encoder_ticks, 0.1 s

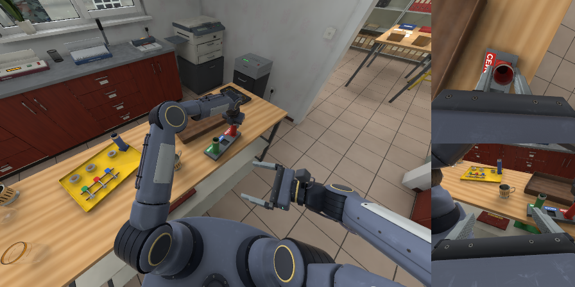R joints 5 -14 -7 148 63 55 43, 270 -76 242, 31 88 -36, 95 -29 12, 110. L joints -11 62 20 57 -45 56 18, 669 -7 106, 33 -12 -94, -36 -93 -1, 38. Torso joints 437. Base. Camera 48 10 686, 62 9 -78, 15 -99 0
2108,1884,1967,3730,2766,2675,2540,110,1919,2755,2279,2696,1539,2680,2255,38,437,0,0,2048

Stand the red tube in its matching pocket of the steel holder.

2108,1884,1967,3730,2766,2675,2540,110,1919,2755,2279,2696,1539,2681,2255,62,437,0,0,2048
